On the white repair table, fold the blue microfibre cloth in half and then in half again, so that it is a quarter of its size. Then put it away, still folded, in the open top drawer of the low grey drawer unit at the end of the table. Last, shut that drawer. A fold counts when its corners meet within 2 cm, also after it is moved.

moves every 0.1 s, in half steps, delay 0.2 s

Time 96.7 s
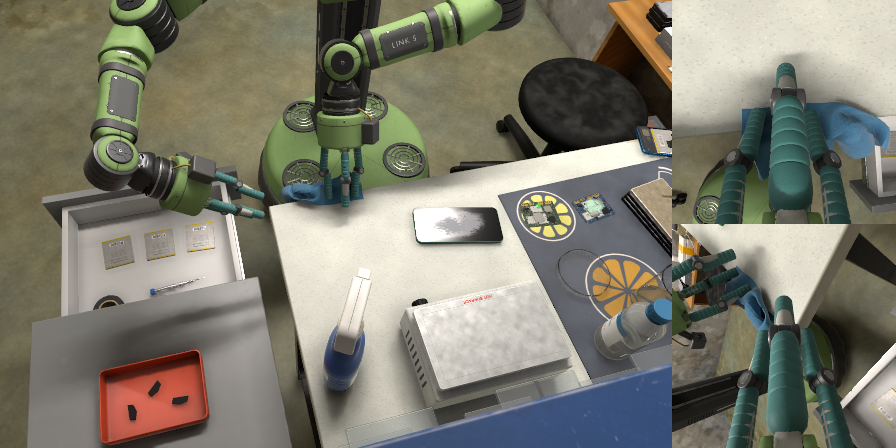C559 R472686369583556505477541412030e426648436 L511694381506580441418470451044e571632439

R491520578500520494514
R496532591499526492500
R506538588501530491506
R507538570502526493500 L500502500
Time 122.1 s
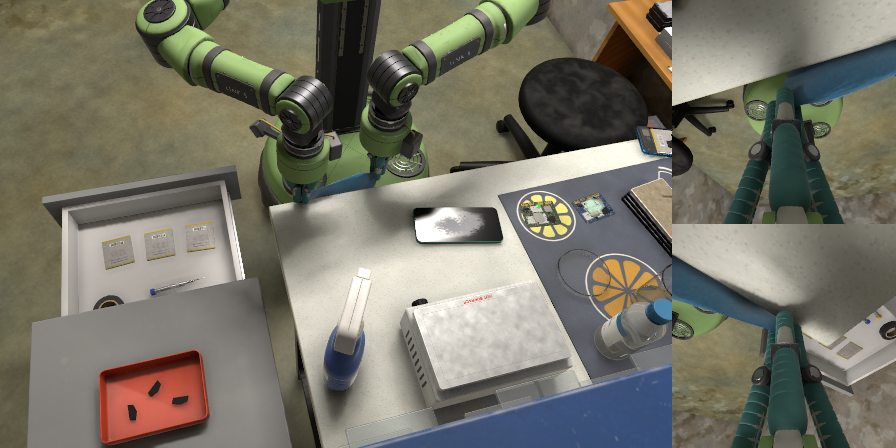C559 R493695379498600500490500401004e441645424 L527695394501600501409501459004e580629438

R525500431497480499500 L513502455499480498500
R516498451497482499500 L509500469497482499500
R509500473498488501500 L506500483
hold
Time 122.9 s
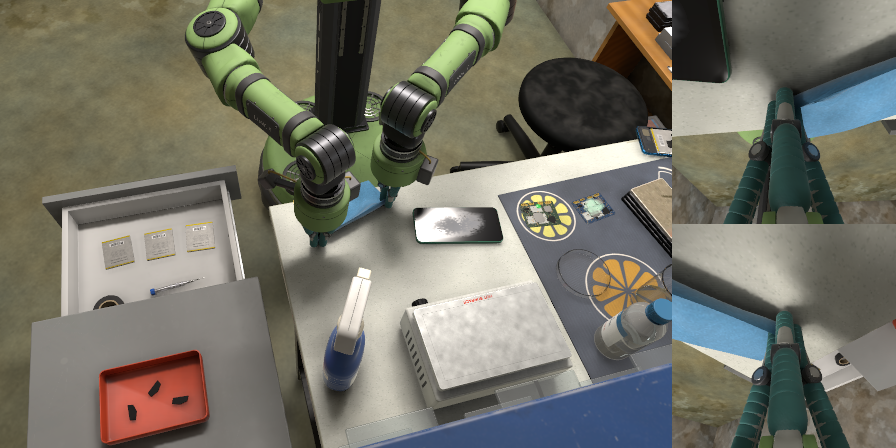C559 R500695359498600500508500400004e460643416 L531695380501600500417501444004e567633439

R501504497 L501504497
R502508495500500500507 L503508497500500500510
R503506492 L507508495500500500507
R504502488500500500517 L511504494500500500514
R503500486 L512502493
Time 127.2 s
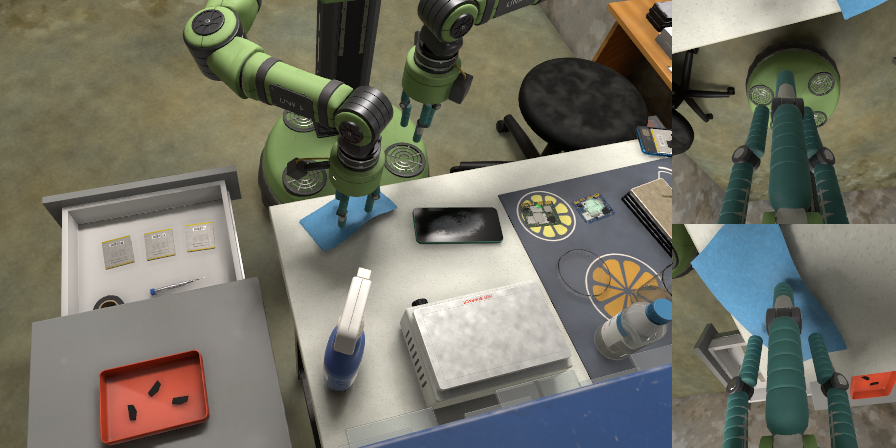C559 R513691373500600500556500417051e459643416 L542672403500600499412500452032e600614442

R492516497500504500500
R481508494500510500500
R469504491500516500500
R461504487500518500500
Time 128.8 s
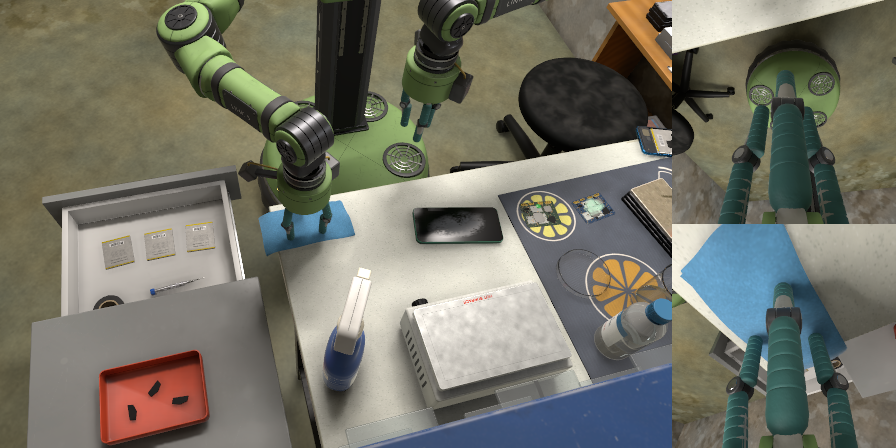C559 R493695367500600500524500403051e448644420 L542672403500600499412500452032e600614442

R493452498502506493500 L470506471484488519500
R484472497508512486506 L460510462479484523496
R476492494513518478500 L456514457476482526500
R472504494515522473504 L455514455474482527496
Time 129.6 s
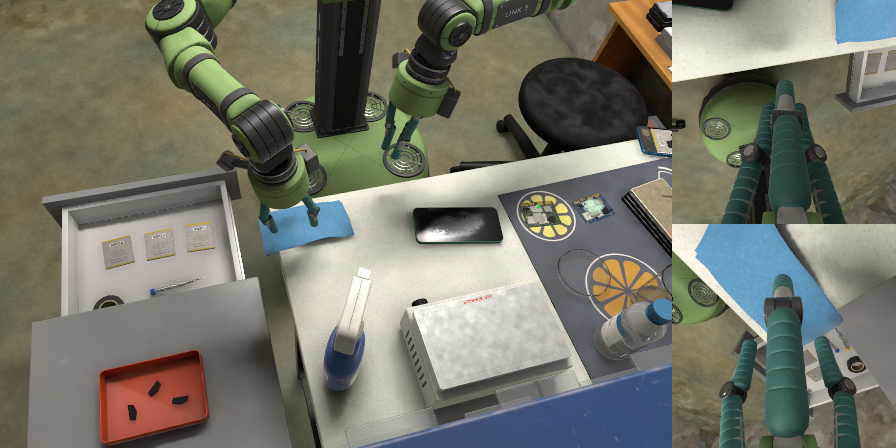C559 R488687366517598508510506401064e444642422 L531675393479595478424470443016e602619442

R467510493516526470500 L458510456475482529500
R467510493516526470505 L458508456475482529500
R467508493515524473500 L456510457474482527500
R469510492515524473503 L458510456474484527493
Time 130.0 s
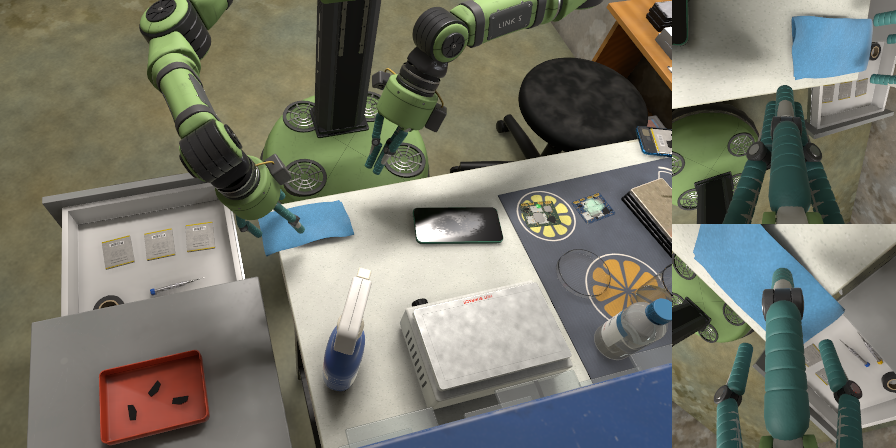C559 R482689365536592513497516401074e441644424 L523677384466585460438448441007e603623442

R474508493514522475500 L462508463479486523500
R476508494513518478500 L472506472484490519500
R486504497508512486500 L484502485490494512500
hold
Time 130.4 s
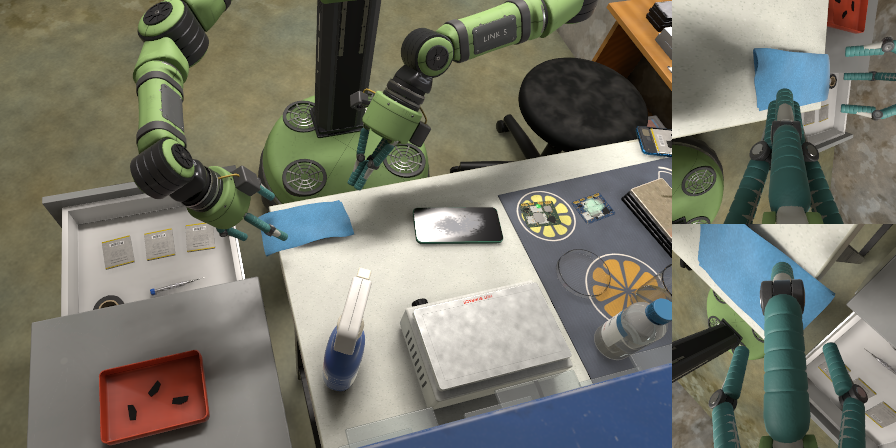C559 R476690363554583515485527405083e440646425 L515679377458572445455430444002e601630440

L499498498
hold
hold
R503508501501500497500
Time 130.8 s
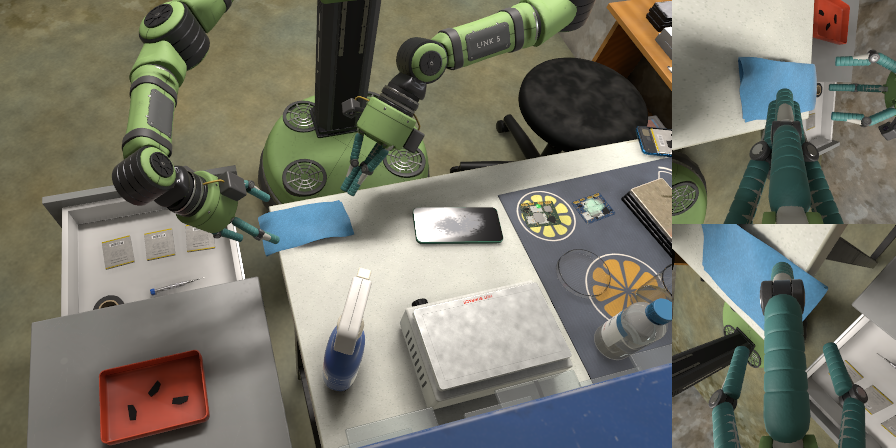C559 R475691363560579514482531407083e440647425 L513679375455567440460425447002e600633440

R510518503502500493500
R521536509503500486500
R530548512504500481500
R539542513504500483500e506526504
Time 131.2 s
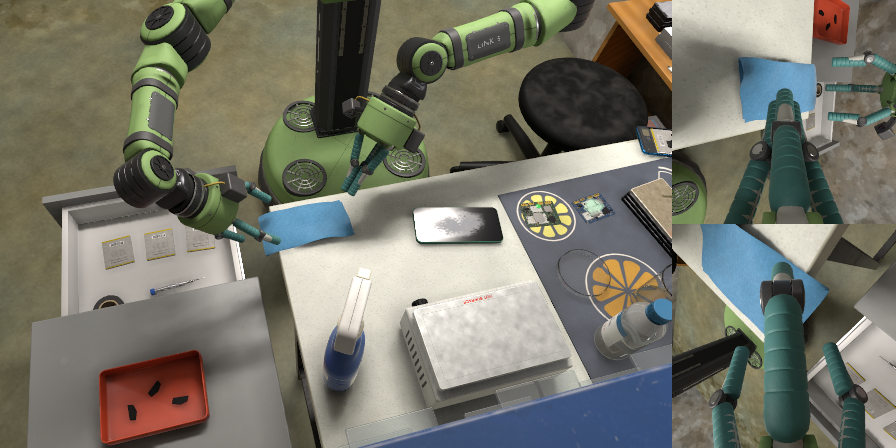C559 R476693363562577515483532407082e440648425 L513679375455567440460426446002e600633440

R544526513
R538510511
R530502510499500498488
R512492504
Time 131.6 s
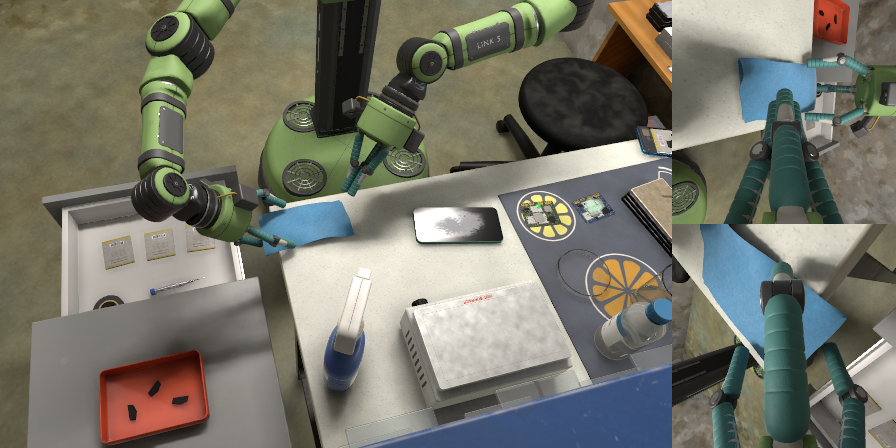C559 R483699366568571516486535408082e441653426 L513679375455567441460426446002e600632440

R497484499500500500471
R485478495
R483472494502500499470
R476468494498500501500
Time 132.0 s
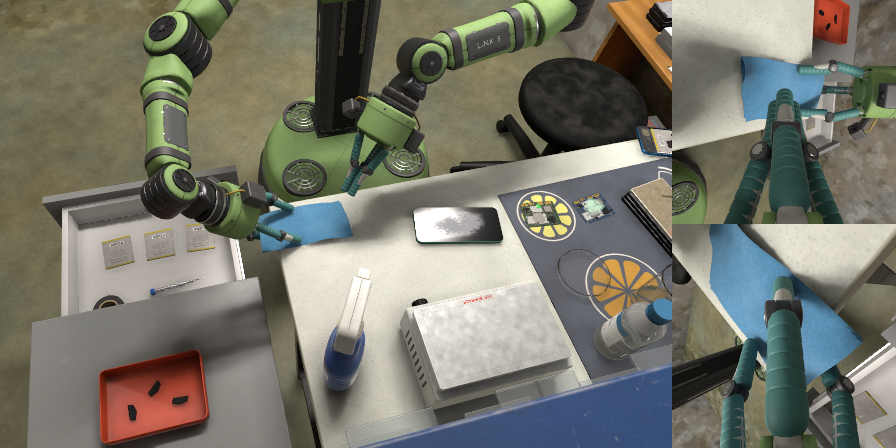C559 R485699366569571517486536408060e440654427 L513679375455567441460426446002e600633440

R471464492497500503490
R471462492496500506490
R476468494497500508490
R487498499500500506460
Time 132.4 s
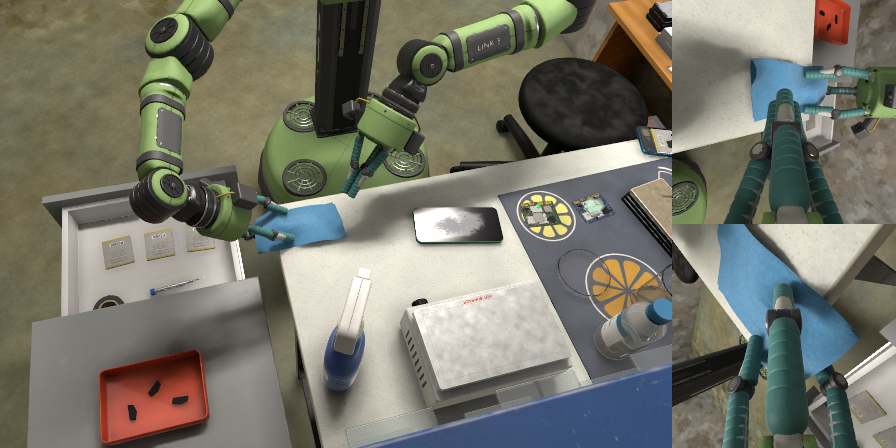C559 R481696365571568517487536408048e441653426 L513679374455567441460426446002e600633440

R492504495501500504461
hold
hold
hold
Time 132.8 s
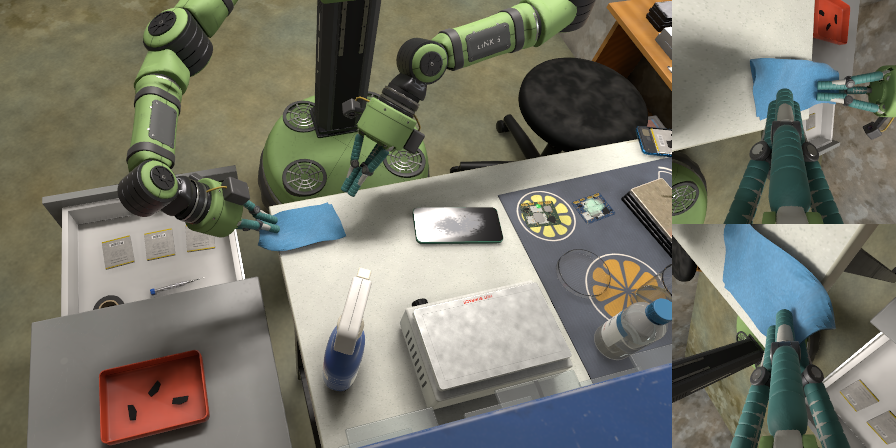C559 R479694365569571517486535408007e441650425 L513679375455567441460426446002e600633440

hold
hold
hold
L495508498
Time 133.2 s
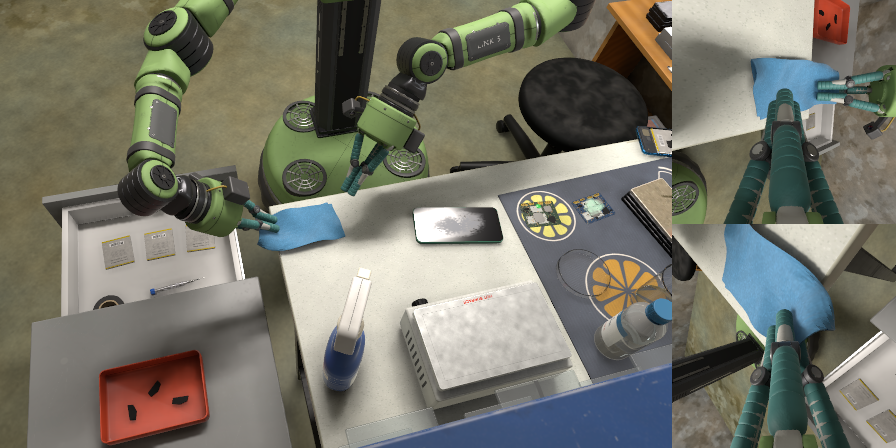C559 R479694365568571517486535408007e441650425 L513679375455567441460426446002e600633440

L489518493
L477536490
L468546484e458526490
L466552483e454528492
L471550485e459528494
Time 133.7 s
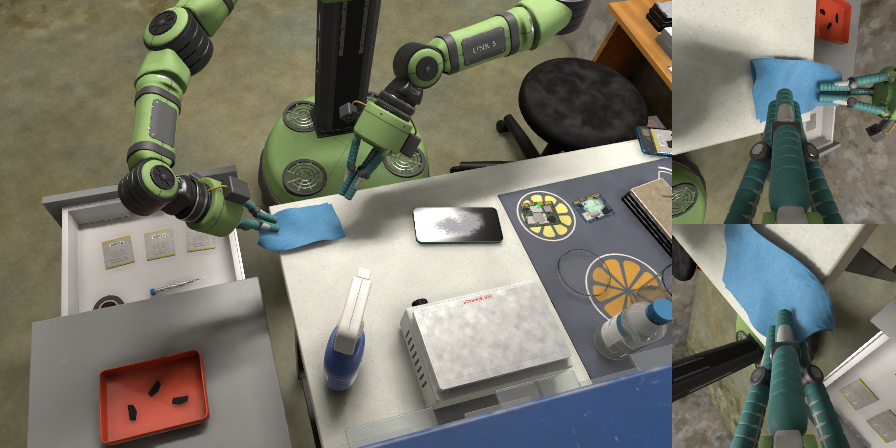C559 R479694365568571517486535407007e441650425 L512681374455567441460426446002e598635440

L481540490
L490536497
R504492500497500510500 L497528497
R506484500493500522500 L498524501
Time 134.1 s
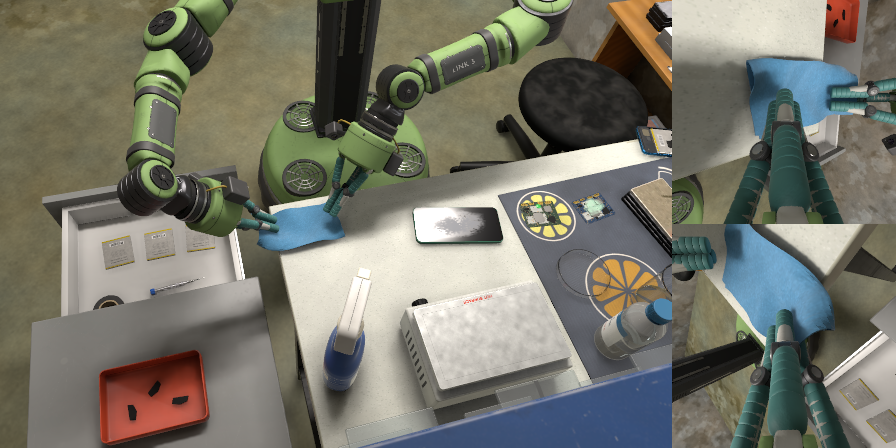C559 R479694365569571517486535407007e441650425 L506690371455567441460426446002e591640439

R511472502491500531500
R516466503490502536500 L501508502
R526462505490500536500
R534460506491500538500
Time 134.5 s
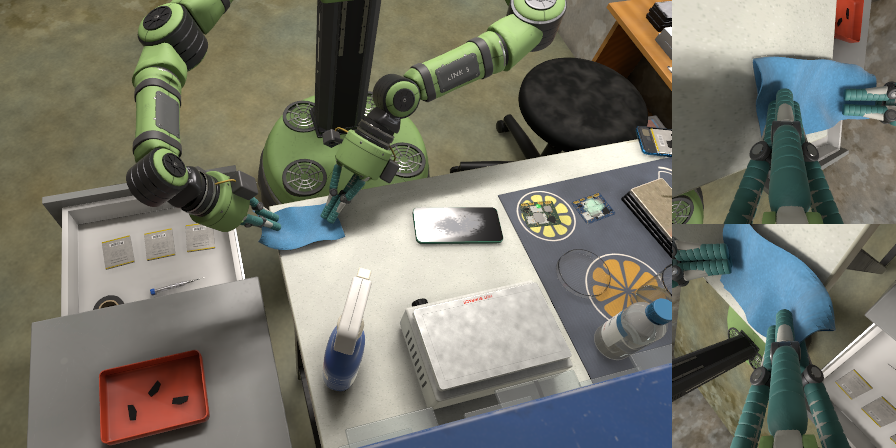C559 R480692365560578515483531406007e438648426 L505694371455566440460425447002e590642439

R542460510491500538500
R547462510491500538500e523468481
R547472510491500538500e527468481
R542484510492500540500
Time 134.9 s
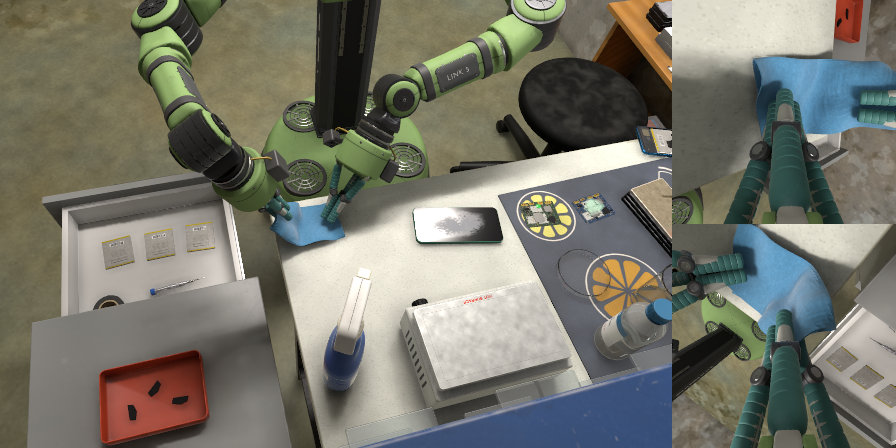C559 R486684366540591509476520405007e438644425 L505694371455566440460425447002e590643439

R526504505490500540500
R509518501490500540500 L501506502
R492526497490500536500 L505498507
R490526495491500533500 L513486517501500497510
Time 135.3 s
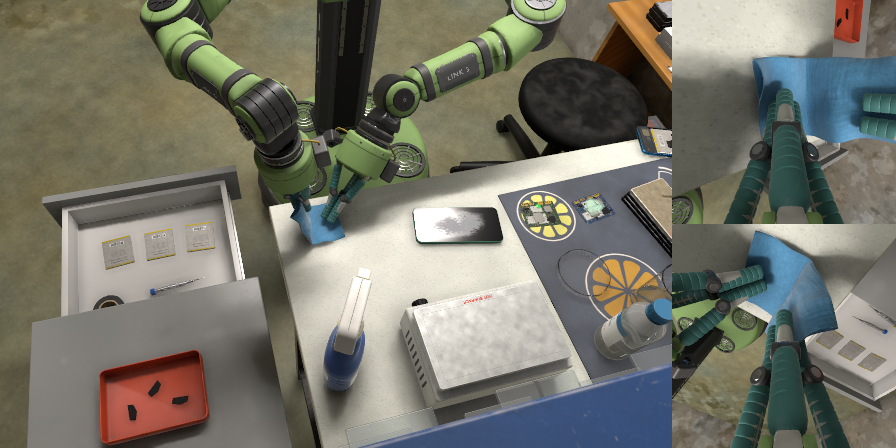C559 R493681368516599504472508404007e444639421 L505694371455566440460425447002e590643439

R488518496493500526500 L530464534506502493505
R493510498493500522500 L547446551510506488506e556440507
R498504501495500521500 L564438568516512481500
R505504502494500524500 L574440581522516474514
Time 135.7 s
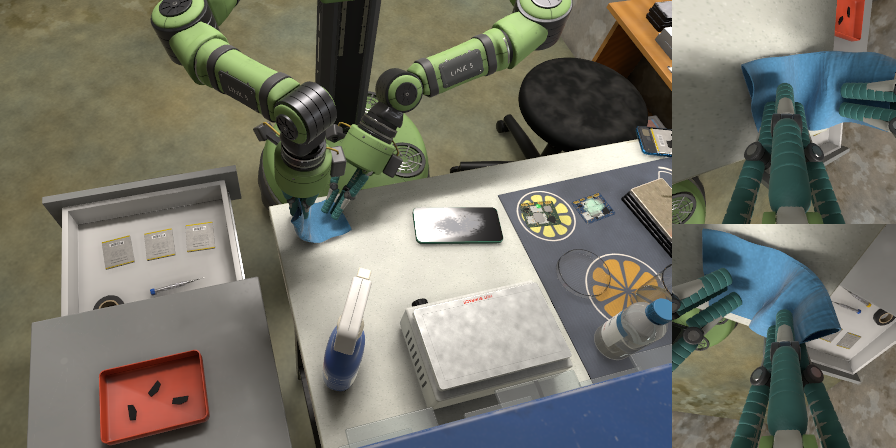C559 R492685368495600499472497404007e448638419 L507692374456568441459426446009e593641439

R512504504492500531500 L580440585527518470500e560416522
R516504503492500535500e546488485 L582440586529520470506e553418527
R517504504492500540500e556478483 L580440587529520470500e547428529
R517504504490500540500e560472484 L581440589529520470506e542434531
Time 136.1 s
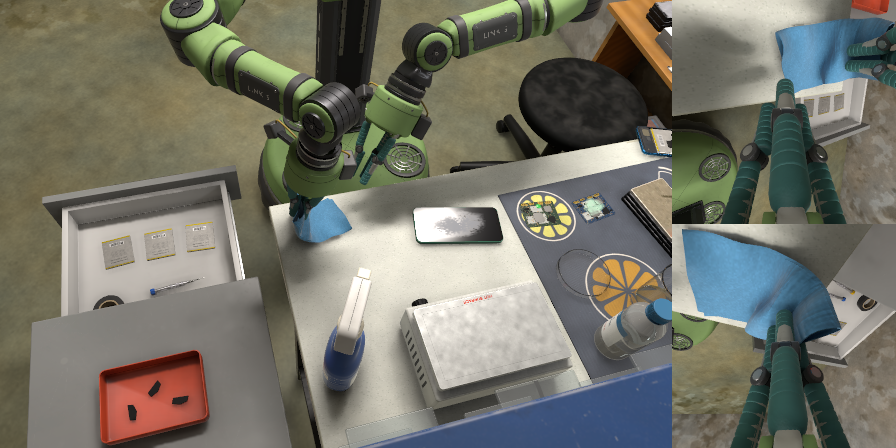C559 R492686368480598495473490404007e452638418 L520681387462580453445440442018e605627442

R517508506488500543500e563476487 L581440589528520468500
R517510504488500543500e570480486 L583438588528522468507
R516510503488500543500e576484491 L583438588529522470500
R516510503488500543500e579488494 L582440586529520470505
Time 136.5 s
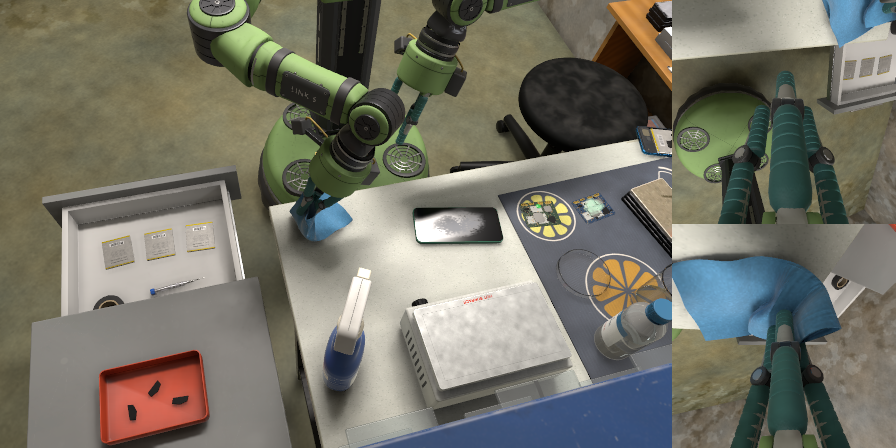C559 R495687369459591491476479405007e463634414 L533672400472591469430458441031e613614447

R515512505488498543500e583494498 L578442582527518470500e512468519
R512512504490498540500e580498502 L572446576525516471500e514468527
R509508501493500526500 L556458558520514480500e511474524
L538472539514510486500
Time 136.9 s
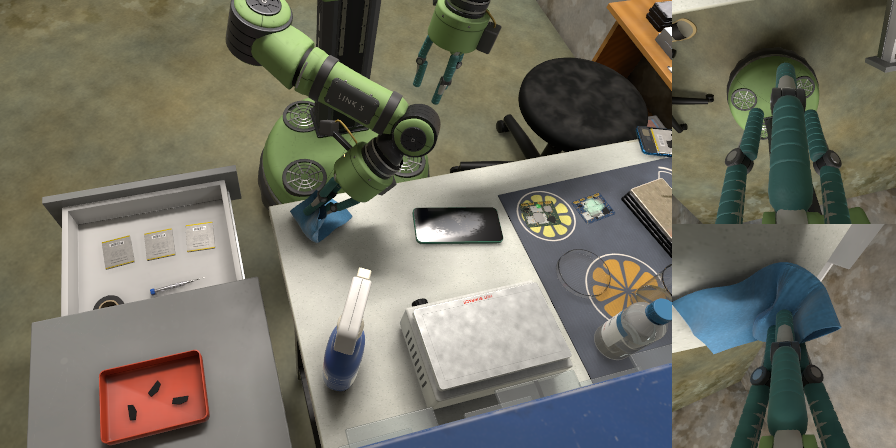C559 R498689369434573484485466407007e477631413 L550659418489599489416485447044e619606453

R500500500499500503500 L519486521
L507494508505502496503
hold
R500500500
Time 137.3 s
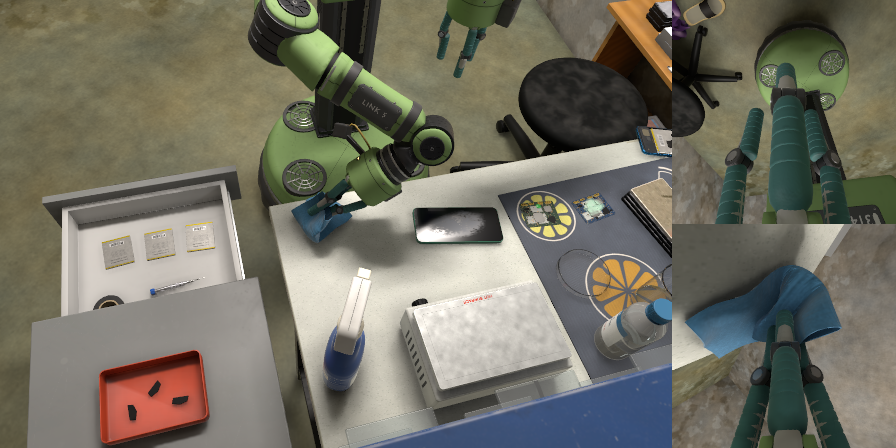C559 R499690370426564482489462408006e485631413 L558653426499600499412499452044e621602456

L500500500
hold
hold
L490506495494496502497
L477514490488490507493
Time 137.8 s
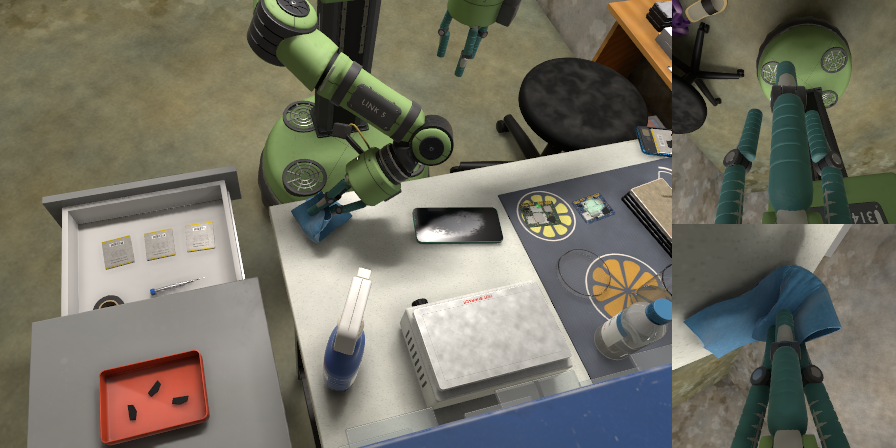C559 R499690370426564482489462408006e484631413 L558653426500600500412500452047e621602456

L461522481479484512500
L452528475474478516496
L447530473471476520500
L445532474469476520496
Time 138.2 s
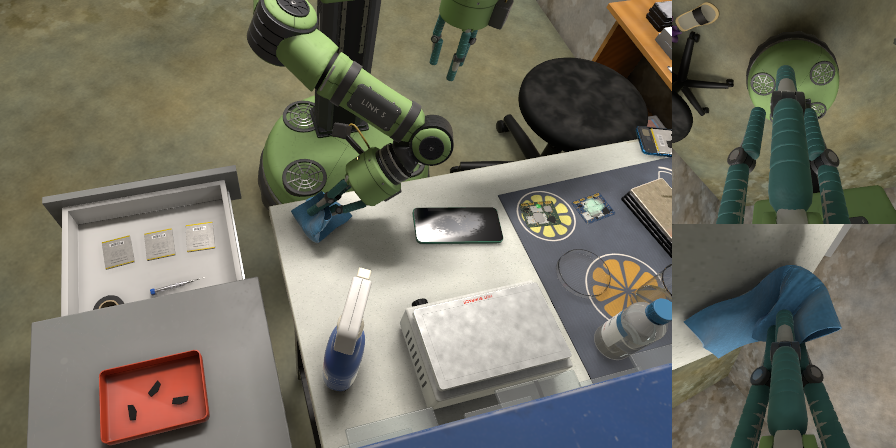C559 R499690370426564482489462408006e484631413 L553656424495599491416491447037e620602456

L443532473469476520500
L443532473469476520496
L444530472470476522500e477506483
L445530474470478522496e471506481
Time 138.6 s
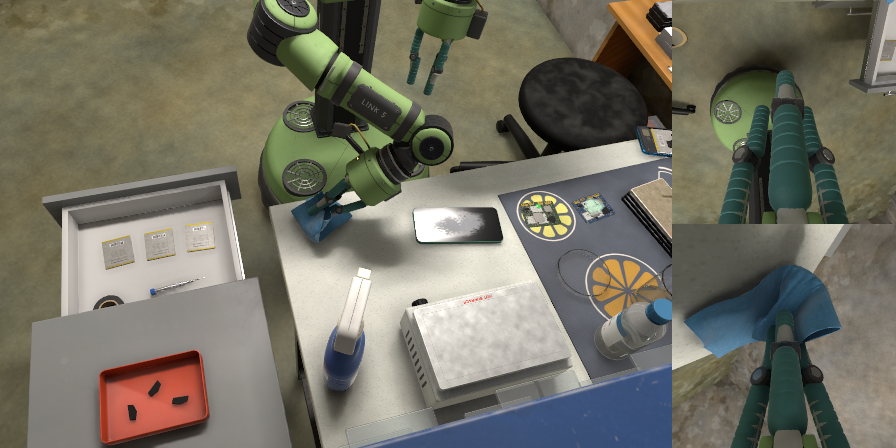C559 R499690370426564482489462408006e484631413 L545661419487596474426473439031e619604454

L447530473469476520500
L445530474471476520496
L445530474471476520500
L445528474469476520496e453552462
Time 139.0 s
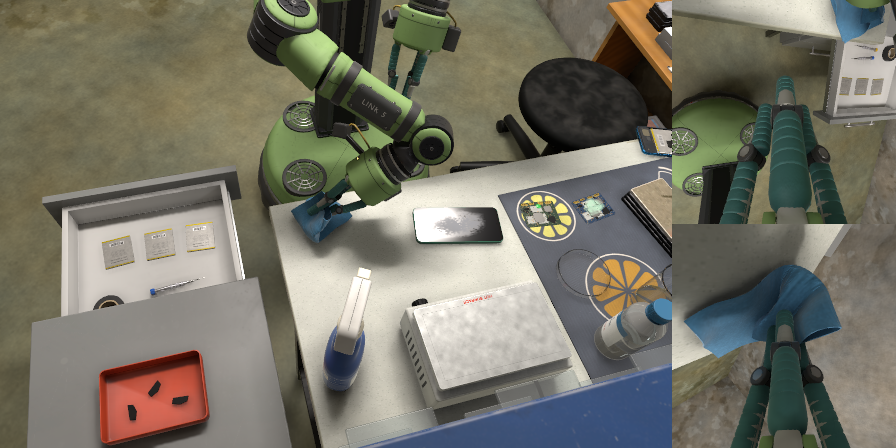C559 R499690370426564482489462408006e484631413 L533668414480585451442450436020e613605450

L445530474469478520500e456598457
L446528471470476522496e457652459
L446528471470476522500
L449528472470474522500e442674488
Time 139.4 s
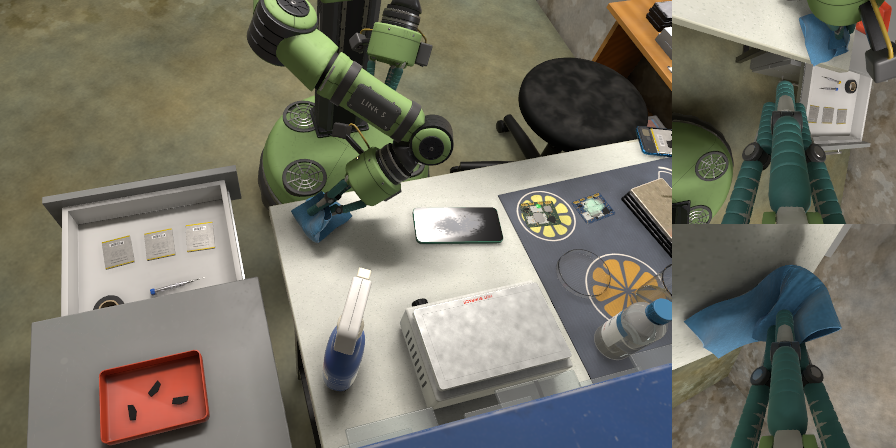C559 R499690370426564482489462408006e484631413 L524672410479574436456434439014e604615444

L449526472467474521500e433662504
L450528474469474520496e430650518
L453528471468474518500e430626529
L457528467470476518495e434610536
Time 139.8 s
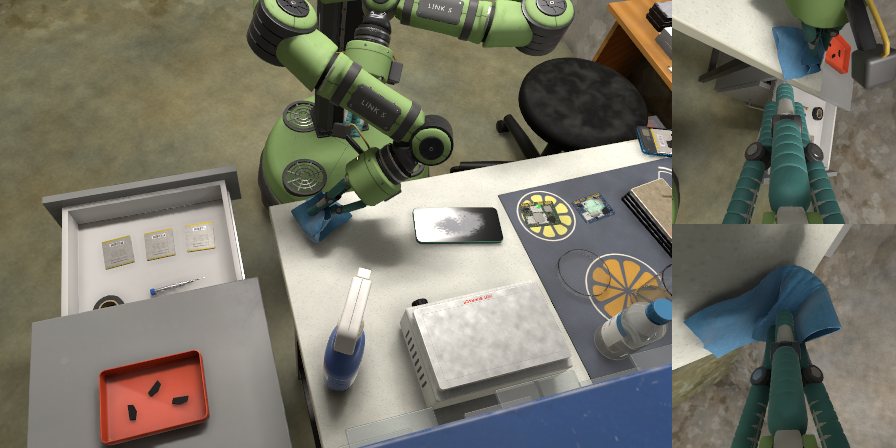C559 R499690370426564482489462408006e484631413 L513678404482556419478417448007e594645440

L464530460475482514500e447584535
L470530454482488509500e459560528
L479530444e471546526
L485532437e480542525
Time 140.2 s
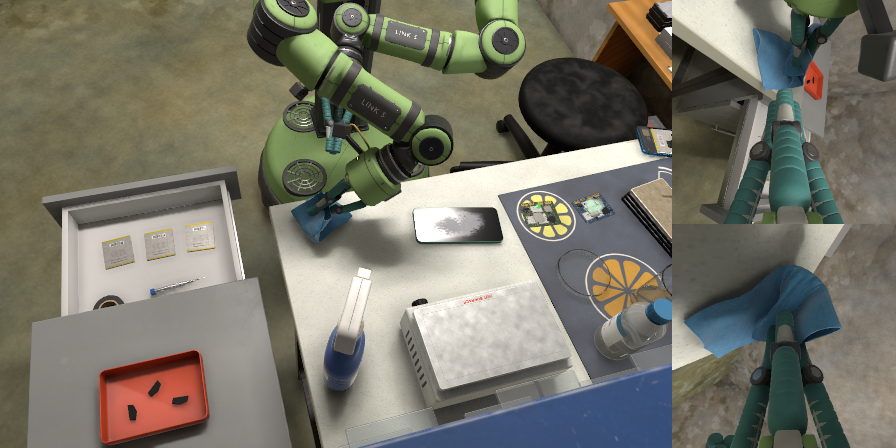C559 R499690370426564482489462408006e484631413 L505684398489540409494408460002e582666446

L492532434e484538525
L496530439e484530521
L497526454e487522518
L499524468e492518514
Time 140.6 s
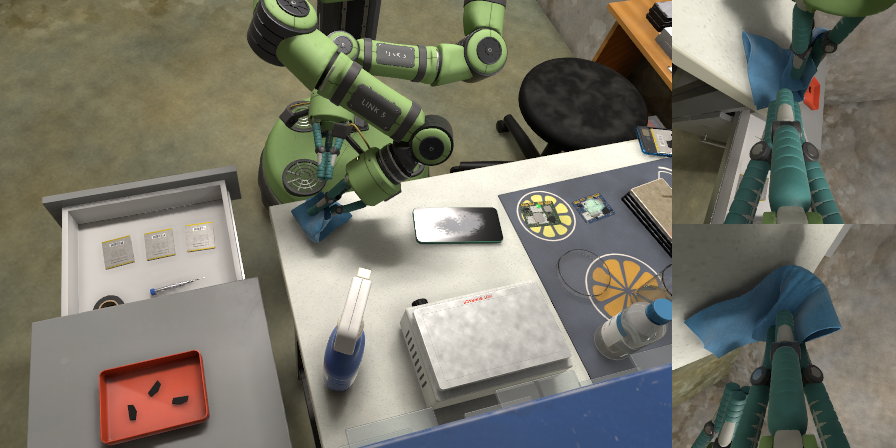C559 R499690370426564482489462408006e484631413 L502689389490538408496407463002e577674451

L499522481e494516513
L499520487e494516513
R501500502500494500500 L499514492e494514513
R500500504500490500500e491484499 L502506493e495514510
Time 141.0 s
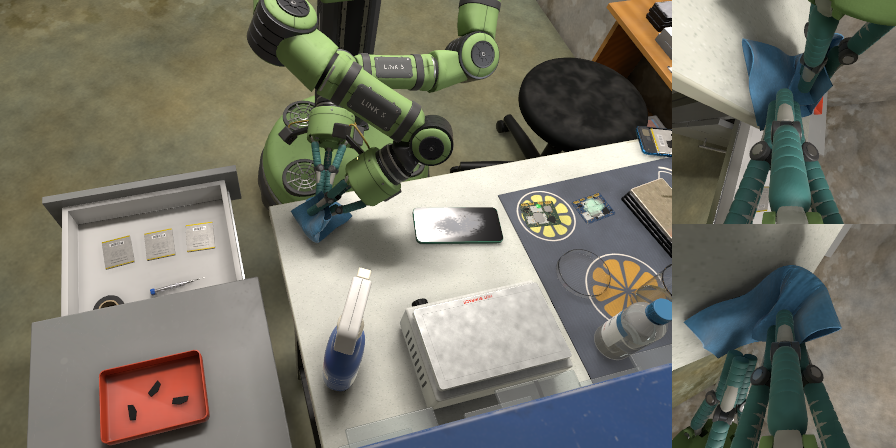C559 R499690370426564482489462408006e484631413 L502694382490537408496407463002e575678454

R498498505500484500500e487476499 L502502495e497512510
R498498505500484500500 L504502494e498512511
R500500504500484500500 L504502494e496512512
R500500504500484500500 L504502494e496512512
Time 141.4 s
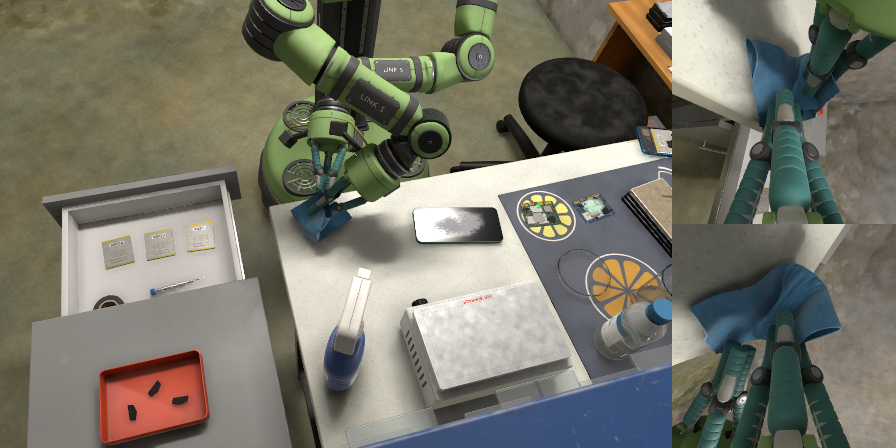C559 R499690370427564477496462408006e483629413 L502695381489537408496407463002e574680456

R500500506500484500500 Le495512510
R498498505501482502500 L504502494
R498498505501482502500 Le495512510
R500498504500482500500 L504502494
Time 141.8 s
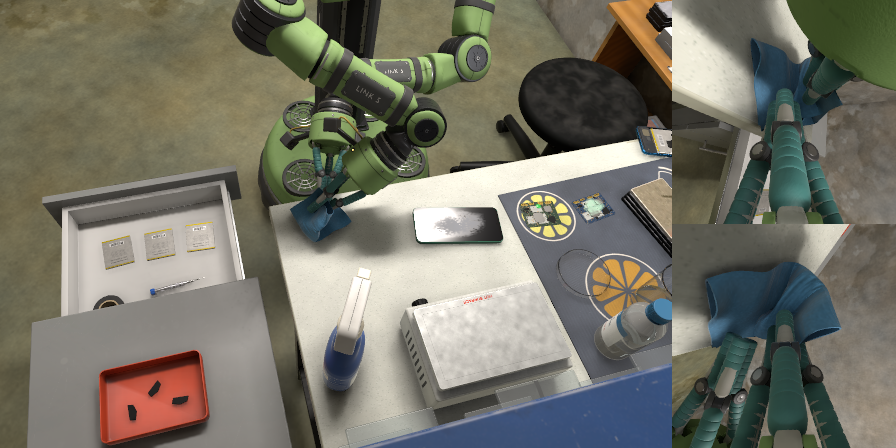C559 R499690371430564469505461408006e479627413 L502695380489537408496407463002e573683458

R500500504500484500500 L502502495
R500500504500486500500 L504502494
hold
hold
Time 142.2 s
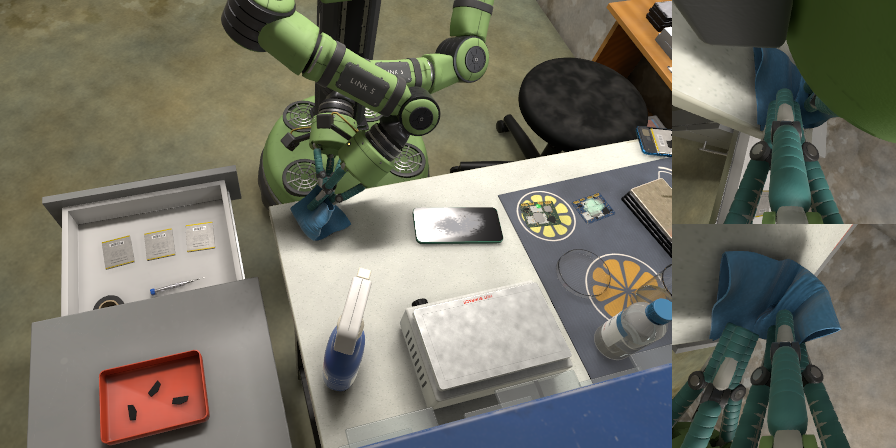C559 R499690372434564462515461409006e476625413 L503695379490537408496407463002e572684459

R500500500
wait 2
L500498500
L501494502
L502492510
L501492519
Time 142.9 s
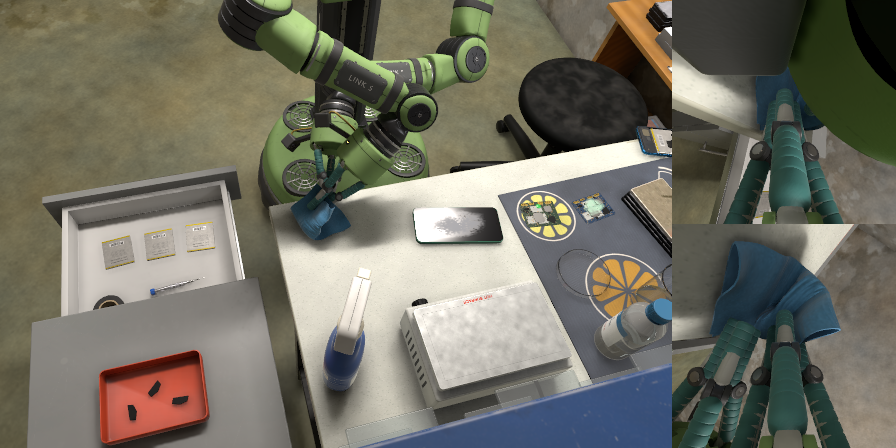C559 R499689373435564460518461409006e475625413 L503695379490537408496407463002e572684459

L503492531
L502490540
L504486550
L504486556
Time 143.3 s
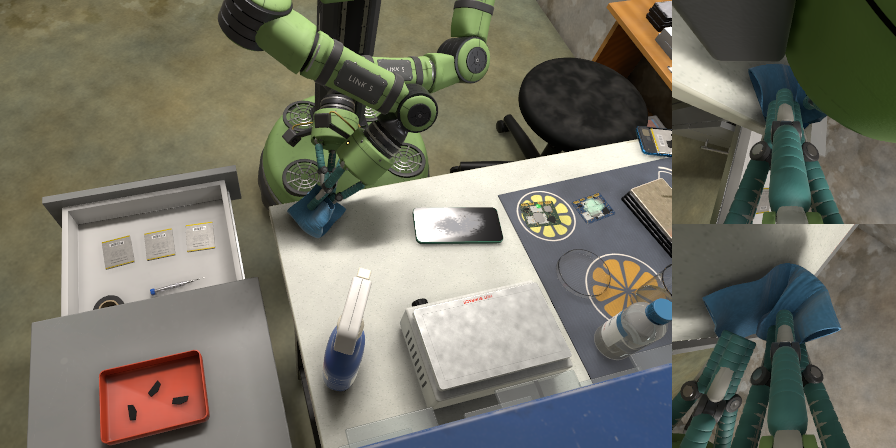C559 R499689373435564460518461409006e475625413 L504693382490537408496407463002e573685460

L507486551
L504490539
L502494521
L501498508
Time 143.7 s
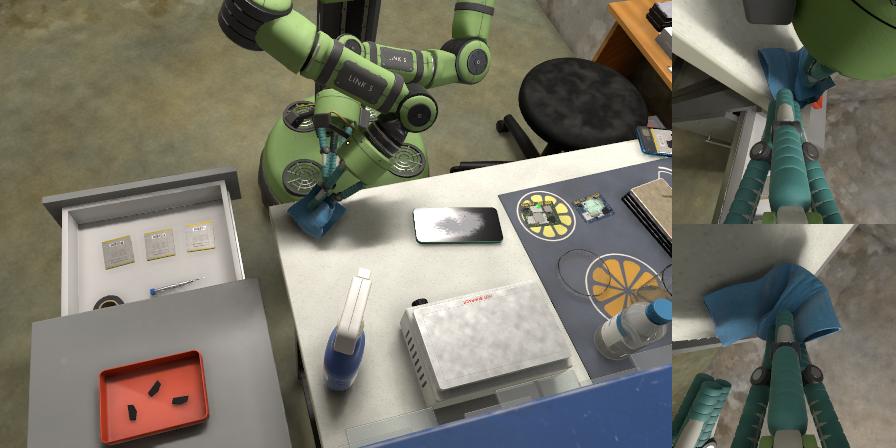C559 R499689373435564460518461409006e475625413 L505691391489537408496407463002e575688463

hold
hold
R500500496500506500500 L499500496498500501500
R503500490500514500500 L495500493496500501500
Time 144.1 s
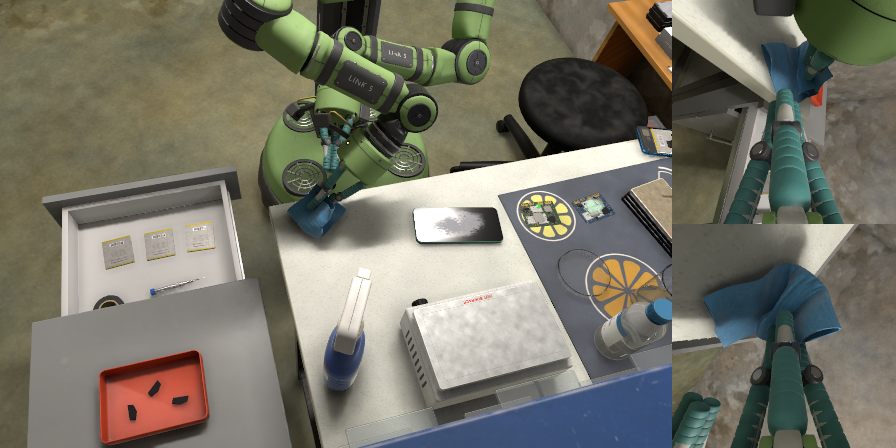C559 R499690373435564460518461409006e475625413 L505690394490537408496407463002e575689464

R503500486500520500500e530504499 L495500491494500500500
R504500483500522500500 L495500491494500500500
R503500484500522500500 L496500491492500501500
R503500484500522500500 L495500491492500501500e496506506
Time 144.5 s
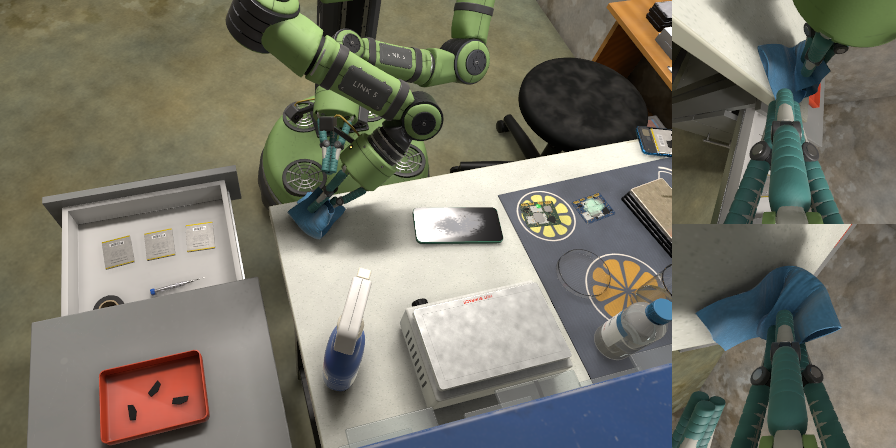C559 R499690371432564465511462408006e478625413 L504690393490535407496407465002e575689464

R503500484500522500500 L495500491494500500500e493510511
R504500483500522500500 L495500491494500500500e492510514
R505500485500522500500 L496500491494500500500e495506508
R503500486500520500500 L497500493494500500500
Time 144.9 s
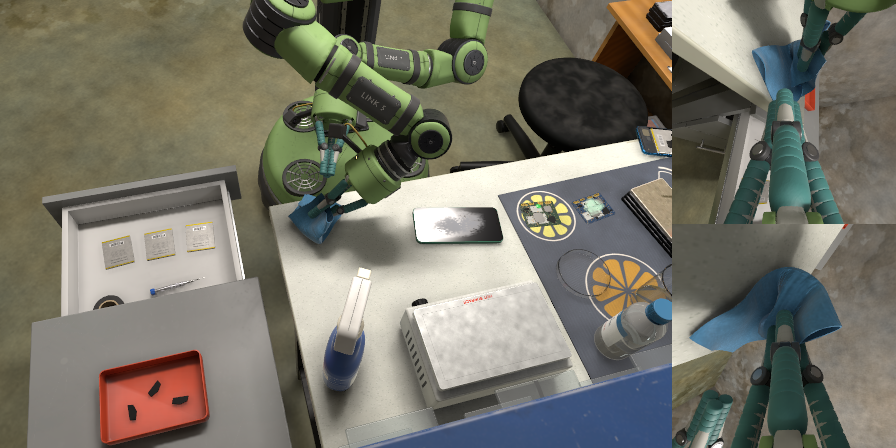C559 R500689368427564477496462408006e483628413 L503690391489531405496405469002e574690465

hold
hold
R500500500498500501500
hold
